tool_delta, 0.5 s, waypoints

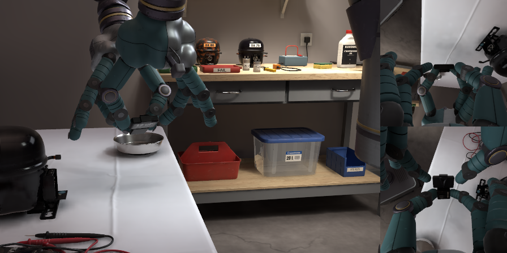R -119 201 920, 23 85 -48, -89 -1 -46, 30, tips 0 -31 231, 37 134 229, 0 28 234, -37 134 229. L -93 180 874, -17 91 38, -91 1 -42, 67, tips 0 49 231, 37 -139 225, 0 -46 235, -37 -142 223. Camera 359, 0 23 97, 100 -1 0

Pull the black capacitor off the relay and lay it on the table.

R500500499500500500485t500538482i500491503m500444469r500491503 L500500500500500500501t500500501i500475482m500499500r500478484
